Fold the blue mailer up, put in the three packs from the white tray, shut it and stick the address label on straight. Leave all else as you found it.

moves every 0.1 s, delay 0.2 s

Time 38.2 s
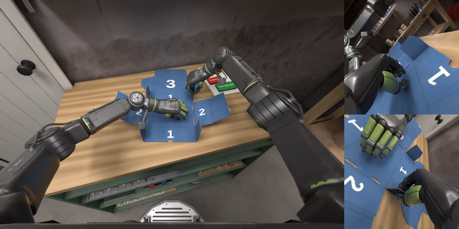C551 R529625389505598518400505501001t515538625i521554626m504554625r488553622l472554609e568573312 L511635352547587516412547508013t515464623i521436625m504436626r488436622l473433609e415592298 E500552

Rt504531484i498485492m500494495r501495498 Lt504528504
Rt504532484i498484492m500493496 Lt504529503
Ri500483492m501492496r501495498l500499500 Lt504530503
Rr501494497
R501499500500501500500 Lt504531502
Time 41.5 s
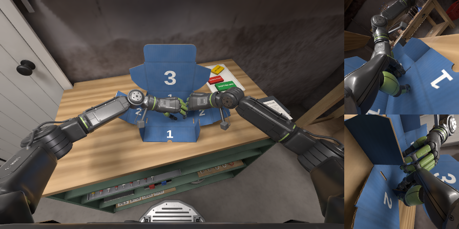C551 R527631368499580559400500499000t511539624i523551625m504552624r488552621l473551609e600592287 L509631352545587517411545509035t517486626i521436625m504436625r488435622l473433609e412590298 E500552

L459470492509497512500t499487499m500499500
L459477487508497512500t499489499
L459483480508496511500t499494499
L460491473508496510500
L463497469508496510500t500502499i500497500m500497500r500497500l500497500
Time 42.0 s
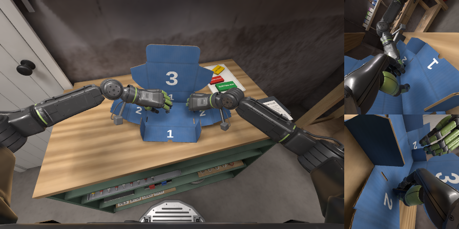C551 R528632367500581559400500500000t512540624i522552625m504552624r487551621l472550609e601592286 L486616347524591534403523508028t515476625i521433625m504432625r488432622l472430609e388570289 E500552

Rt514533482m500495498l499499500 L471500473507497508500
L480500480505498505500t500502500
L490500490502499503500
hold
hold
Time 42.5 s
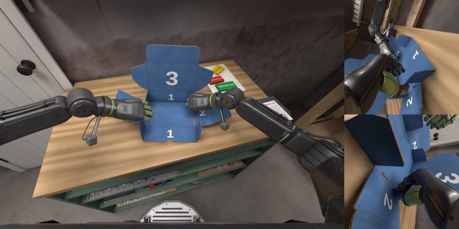C551 R528632368500581559400500500000t513540624i522552625m504552624r487552621l472551609e601592286 L470614335510588546401509505032t515477624i521430625m504430625r488429622l472427609e378565277 E500552

L501499499
L501501498501500500500t500499500m500501500r500502500l500503500
L503509496506500501500t500494499i500503499m500502499
L505517494512500502500t500495500i500505500m500505500r500505500l500504500
L505519493514500502500l500503500
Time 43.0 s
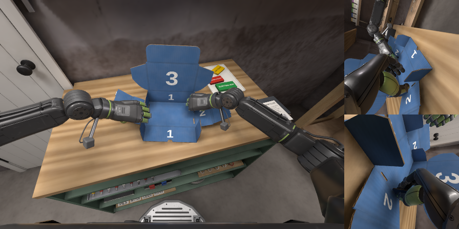C551 R528632368500581559400500500000t514540624i522552625m504552624r487552621l472551609e601592286 L469614335509588547400508504032t515477624i521430625m504430625r488430622l472428609e377565276 E500552

L504519494514500502500t500497500i500503500m500505500r500505500l500505500
L503519495513500501500t499500500i500501500m500501500
Rt513533482i497481490 L502518496511500501500t501491498i500504499m500502499
L500510498507500501500t500498500i500503500m500502500
Lt501493498i500503499m500503499
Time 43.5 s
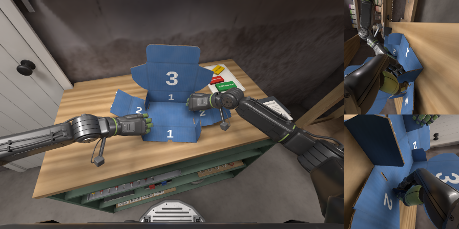C551 R528632368500581559400500500000t514540624i522552625m504552624r487552621l472550609e601592286 L471624332507575566400505506020t515471624i521435625m504436625r488436622l472434609e377573271 E500552

Lt499502501i500500501m500501501
L501499499t500495499i500502500m500501500r500505500l500504500
Lt499500502i500502501m500504501l500505500
Lt500498501i500504500m500505500r500505500l500505500
Lt500498501i500504500m500505500r500505500l500505500
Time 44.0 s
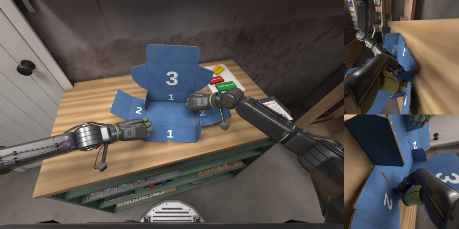C551 R528632368500581559400500500000t515540624i522552625m504552624r487552621l472550609e601592286 L471627332507571570400504506013t515466623i521438625m504438625r488438622l472436609e377576269 E500552

Lt500495500i500505500m500506500r500505500l500505500
Lt500495500i500505500m500505500r500506500l500505500
Lt500495500i500505500m500505500l501504500
Lt500494498i500503499m500502499r500505500l501505500
Rt513533482i497480490l501498499 Lt502481492i499508496m501504497r500503499
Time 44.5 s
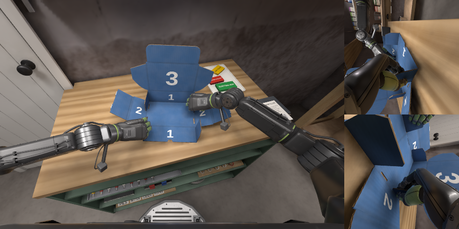C551 R528632368500581559400500500000t515540624i522552625m504552624r487552621l472550609e601592286 L471627332507571570400504506001t515462625i521445626m504446626r488446622l472445609e377576269 E500552

L501499500t504469484i499513493m501507495r501505498l500502500
Lt504467482i499515492m501508495r501506497
Li499516493
Lt503469484
hold
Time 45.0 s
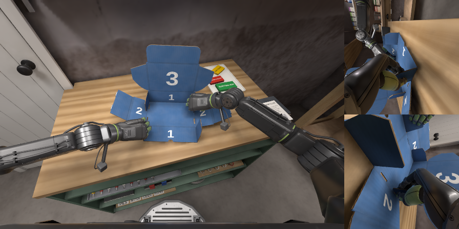C551 R528632368500581558400500500000t516540624i521552625m504552624r487551621l472550609e601592286 L471627332507571570400504506000t516459624i521447625m505447625r487449622l473449609e377576269 E500552

Lm500508496
hold
Rt510532482i498481490
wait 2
Rt509532483i497480490 L501497502496500500500
L501495505491500500500
L502494508487499500500
L502494510484499500500e508482524
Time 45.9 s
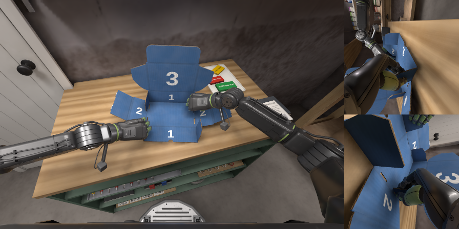C551 R528632368500581558400500500000t517541624i522553625m504552624r488551621l472550609e601592286 L471626333507574567400504506000t516459624i522447625m505448625r487449622l473449609e378574272 E500552

L502494512482500500500
L503494513481500499500
L504494514481500499500
Rt508531483i498478489m501496498r501499500 L503495514481500500500i498514493m500507497r501507497
L503495514481499499500l501502499
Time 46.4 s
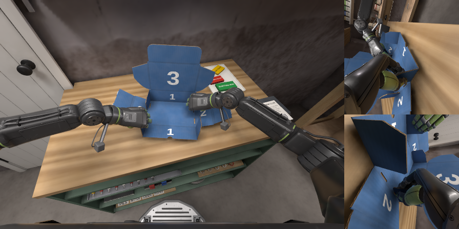C551 R528632368500581558400500500000t517541624i522553625m504552624r488550620l472549608e601592286 L470625338506591541400504505000t516460624i522448625m505448624r487449622l473449609e382566283 E500552

L504496514481499499500
Ri500480490 L504497515481500500500
L503499515481500500500
Rt507530484m500496499r500499499 L503500514482499499500m500506497
L503501514482499499500
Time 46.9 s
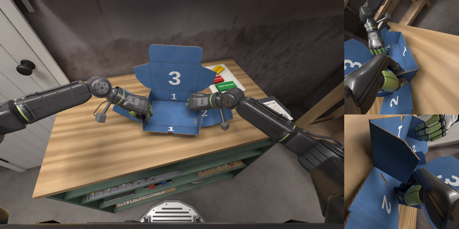C551 R528632368500581558400500500000t517542623i519554626m505552624r489550621l473549608e601592286 L471625344505599510400504504000t516460624i521448624m505448625r487449622l473450609e390566292 E500552

Ri500478489 L504502514481499500500r502507496e532502523
L504503515482499500500l499500500
Rt506529485 L503508517488499500500
R500503497500500500500t505529485i501479490 L502512516494499500500
R502502495506501500500 L501511510
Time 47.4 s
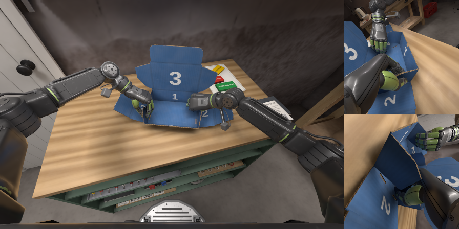C551 R528633368500581558400500500000t517542623i519555626m504551625r489549620l473549608e601592286 L471626350505597476400505502000t516460624i521448624m504448625r487449622l472450609e405568304 E500552

R504502493512502500500
R503502494516501500500
R502501496517500499500 L500506499500499501500
R501504497511500499500t504528486i501478490m500494497r500498499l501500500
R500507497t501528485i501481491m500492495r500498499
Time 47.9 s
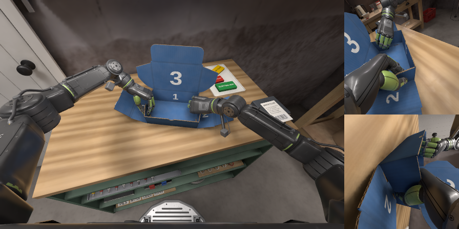C551 R529632367501571570400499502000t518543623i519555626m504552626r488550620l472549608e604594280 L471628355505595470400506501000t517460624i521448624m504448625r488449622l472450609e413570307 E500552

hold
L501506499t501468484l501501500
R501507497
R501507497505500500500 L501506499501501500500
R503507496505502500500 L502507500501503500500
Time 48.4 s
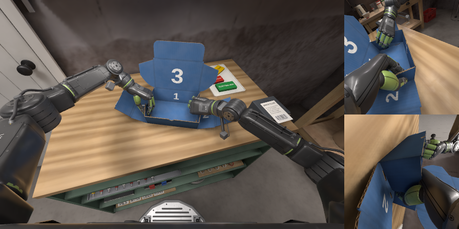C551 R530631367502567574400500502000t518543623i516555625m503552625r488551621l472550609e605595279 L471628355505595470400505501000t517460624i521448624m504448625r488449622l472450609e413570308 E500552

R504507494504505500500 L503509502500504501500
R505507494504506500500i503480491l500499500 L504509502500505501500
R505506495504505500500 L504510502501505501500
R505506495503505500500 L503511503501505501500t500469484i499514494l500499500
R505505496503505500500 L503510502501504501500
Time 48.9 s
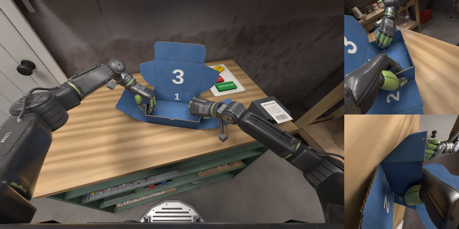C551 R531631366507566575400501509000t518543623i520555626m503553625r488551621l472551609e604599276 L472629357503595469400506508000t517459624i521447624m504448625r488449622l473451609e420570310 E500552

R504505497502503500500i497481492m501493496 L502509500
hold
L500509499500500501500
hold
hold
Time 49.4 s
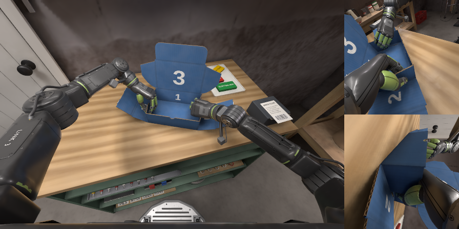C551 R532631365511565575401500514000t518543623i520555626m503553625r488552621l471551610e604601274 L473629358502595470401506512000t517459624i523447625m504448625r488449622l473450609e423570312 E500552

R503504499502499500500 L501508493501498501500t498470484i496515493
R503504499502497500500 L502507488500495501500
R503504499502495500500 L504507484500494501500
R502504499502495500500 L504507483500495501500
R502503500502495500500 L504506483500495500500e481502492
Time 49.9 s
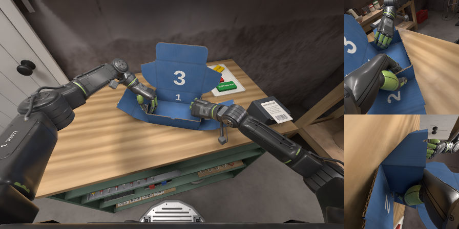C551 R532631364509565575401501511000t518543623i519555626m504553625r488551621l471551609e605600274 L474629356502595470401505510000t516459624i519447625m504447625r488449622l473450609e420570310 E500552

R502503500501495500500t501527486i500480490l502498499 L504506484499494500500
R502503500501495500500 L503505484499494501500
R502503499502495500500 L503505485500495501500
L502504489
R501503499501499500500
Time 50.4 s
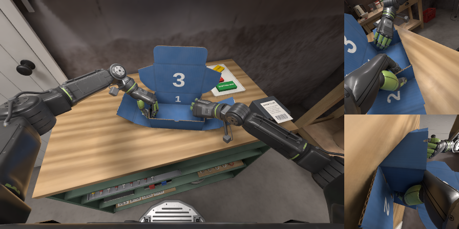C551 R532631364502565576400500502000t520543623i523555626m504552625r488551620l472550609e608595276 L476629349505595470400505500000t515458623i518446625m504447625r488450621l473450609e409570306 E500552

hold
hold
R504503499501501500500i496479490m501494497l500499500 L503504498t499471485i502516493r501507496
R507503498501502500500 L505504499499502501500
R508504498501503500500 L505504499500503501500
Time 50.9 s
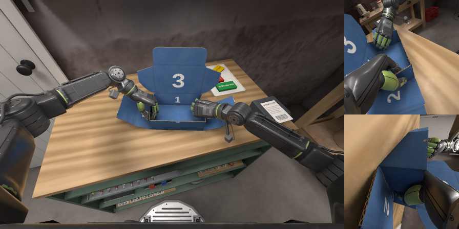C551 R533631364499564576400500499000t520543623i523555626m504552625r488551620l473550609e609593276 L476629347506595471400505498000t515458623i518446625m504447625r488450621l473450609e407570304 E500552

R509504498501503500500 L505504499500503500500t498477489i496511495m500505497r501506497
L504503499t499492497i497504498m500502499r501502499
R505504500501501501500 L502502499t500501500i499499500m500499500r500499500l500499500
L501501499t500503500i501497500m500497500r500497500l500496500
Ri499480491r501496498l503497499 L500498498t500504500i501495500m500495500r500496500l499495500
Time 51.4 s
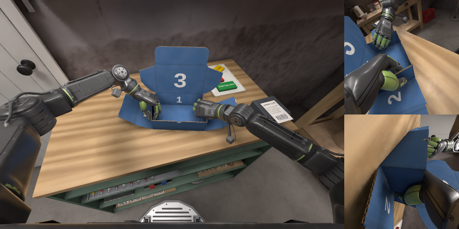C551 R535631363502565576400501502000t519543623i520555626m504553625r488552621l471551610e610594274 L478629348505595470400506502000t516460624i522446625m504447625r487450621l473450609e410570306 E500552

L500484498t499512500i501487500m500487500r500486500l499484500
L500469499502500500500i498490500m500489500
L498463502507500499500t499507500i498494500r500491500
L495464504511499498500i498499500r500496500l500496500e482480494
L488470506514499496500l500498500
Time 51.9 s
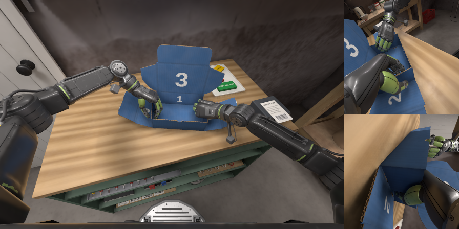C551 R535631363502565576400500502000t519543623i521555626m504553625r488551621l473550609e610594274 L478622348505596471400505501021t515471624i523434625m504436625r487437621l472436609e408568306 E500552

L480478508514500493500
L469484509513500491500
L460488509513500489500
L456490509512500488500
L456492509511500488500e479506477
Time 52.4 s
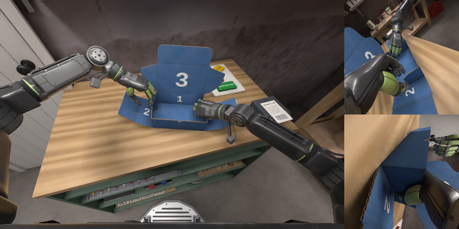C551 R536631363502565576400500502000t519543623i521555626m504553625r488551621l473550609e610594274 L470608353515599495401515503024t515473624i521433625m504433625r487433621l472431609e396562299 E500552

L455500508510501487500e484509479
Ri499479490m500494497r500497499l501498499 L453508507508502485500e491514484
L453515506505502485500
L457521506505503485500
L471531506505503485500
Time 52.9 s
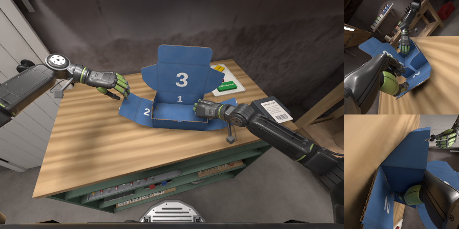C551 R536631363502565576400500503000t519543623i520555626m504553625r488551621l472549609e610594274 L443608359542590514409541510024t515473624i521433625m504433625r487433621l472431609e385570286 E500552

L486539505504503486500i500499500r500501500l500501500e531531518
L497537502503503490500t501495499i500502500m500501500
L503529500501502494500t500499500i500501500
L503514500501501497500t501495499i499502500
Lt500502501i500499500m500499500
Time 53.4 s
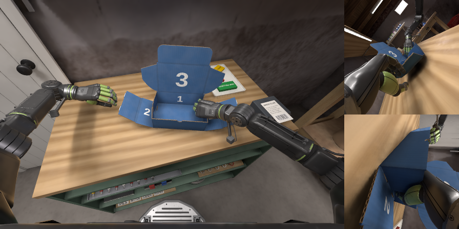C551 R536631363502565576400500502000t519543623i520555626m504553625r488551621l472549609e610593274 L432623361563576517422561517023t515472624i521433625m504434625r487434621l472432609e396581292 E500552

L501499499500500501500t500496500i500502500m500501500
Lt500502501i500499500m500500501
Li500500501m500501500
hold
hold
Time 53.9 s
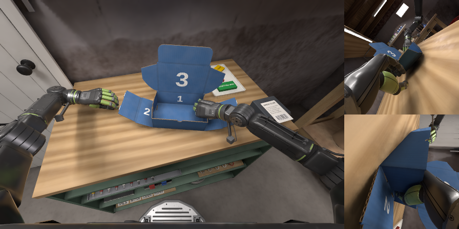C551 R536631363502565576400500503000t519543623i520555626m504553625r488551621l472549609e610593274 L433627362565574516424563518019t515469624i521435625m504434625r487434621l472432609e400582295 E500552

L502498500i500500499
hold
hold
L502499499
Rm501495498r500496498
L501499499
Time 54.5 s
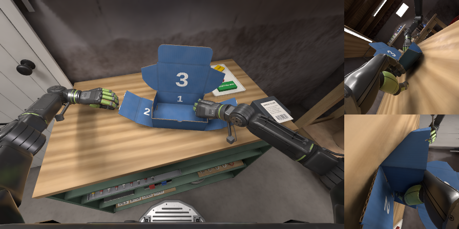C551 R536631363502565576400500503000t519543623i520555626m504553625r488551621l472549609e610593274 L433627362565574516424562517021t515471624i521434625m504435625r487434621l472432609e401582295 E500552

L508499502500501500500
L521498508500504500500
L528492509500504500500t500503500i500498500m500497500r500497500l500497500
L528482504
L525476498t500505500i500495500m500495500r500495500l500495500
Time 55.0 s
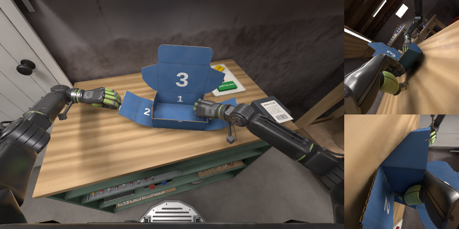C551 R536631363502565576400500503000t519543623i520555626m504553625r487551620l472549609e611593274 L437627364565574515425563519022t515471624i521434625m504435625r487434621l472432609e405582298 E500552

L529474496t500504500m500496500
L535478497500500500500t500505500i500495500m500494500r500496500l500496500e491498494
L533489498m500495501l500497500
L528498498500500501500t500505500i500496500m500493500r500496500l500496500
L525502497t500503500m500494500
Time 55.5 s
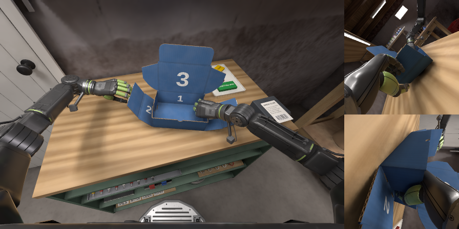C551 R536631363502565576400500503000t519543623i520555626m504553625r487550620l472549609e610593274 L453616364565575514424562521034t515477624i521429625m504429625r487428621l472426609e399582294 E500552

L527502498501500502500t500505500i500496500m500493500r500496500l500495500
L536501498501499505500m500495500
L541501498502498508500l500498500e504498504
L531503499503497512500
L518505500503496514500i500498501m500502500
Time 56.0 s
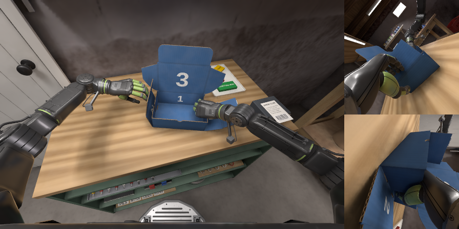C551 R536631363502565576400500503000t519543623i520555626m504553625r487550620l472549609e610593274 L469617363562577515422559521047t515483624i521423625m504420625r487423621l472420609e401584294 E500552

Rt500526486i500478490m500497499r501497499l500499499 L511508500503495516500m500503500
R499503499 L510514501504494518500t500498500i500497501m500504500r500501500l500502500
L514520502504494519500t500495499i500501500m500499500
Ri501479490m500496498 L516522502503494518500t501491499i500506500m500499500r500505500l500505500
L512518501503495514500
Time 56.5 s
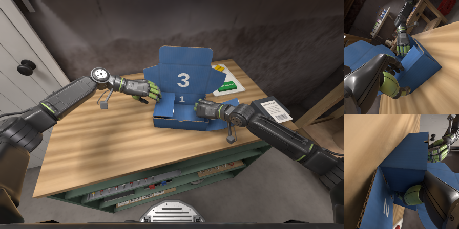C551 R536632364503565576400501503000t519543623i519555626m504553626r488550620l471549609e610594274 L479619364539589525408535517047t515484624i521422625m504422625r487422621l473420609e400578297 E500552

L507515500503496511500t500496500
L504514500503497510500e506491508
Ri500478490 L503513500502497510500t500497500i500506499m500503500r500502500l500503500
L499511500497497509500r500503500
L496509499493498509500m500503500l500503500
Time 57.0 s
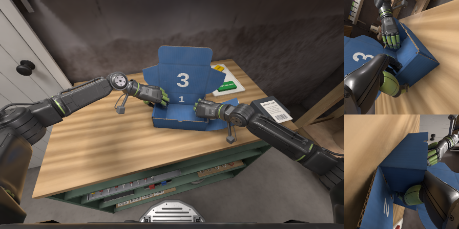C551 R536632364503565576400500503000t519543623i520556626m504553625r488550620l471549608e610594274 L485628365514594532401511511038t516476624i521425625m504421625r487427621l473425609e403574301 E500552

Ri502480491m501496498l502498499 L494508499492498509500t500497500i500505500m500503500r500502500l500502500
L494507499492498507500t500496499i500506500r500502500l500502500
L495504499495499501500t500495499i500507499m500503500r500501500l500502500
Ri503482492r501496498 L494504499498501497500t500494499i500509499m500503500l500502500
L493503499499501495500t500494499i500510499m500503500l500502500
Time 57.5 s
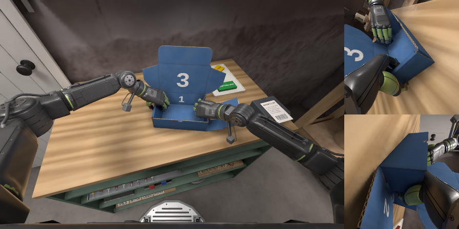C551 R536632363502565576400500503000t518544623i516555625m504553626r488550621l471549608e609594274 L483633364499597522400497507030t516471623i521427625m504425625r487430621l473429609e408570305 E500552

L493502500500501495500t500495498i500510498
L493502500500501495500t500495498i500511498m500503499
L493502500500501495500t500495499i500512498r501502500
L493501500500501495500t500494499m500503499
L494501500500501495500t500493498i500513497r500503499
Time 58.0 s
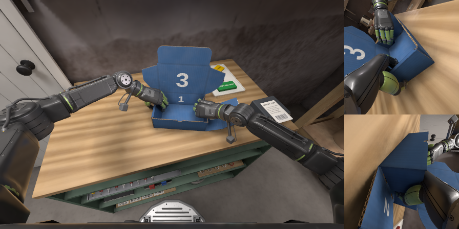C551 R536632363502565576400500503000t518544622i516555625m504553626r488550621l471549608e609594274 L483633364508598520401506509023t516466622i521428626m504427625r487430621l473431609e407574303 E500552

Lt500493498i500514497m500504499r500504499
L495501500500500499500t501490497i500517496m500507499l500503500
Rt500525487i503481492r500496498 Lt501489497i500518496
L496500500t501488496m500507498
Ri502479491 Lt501487495i499518495r500504499l500501500
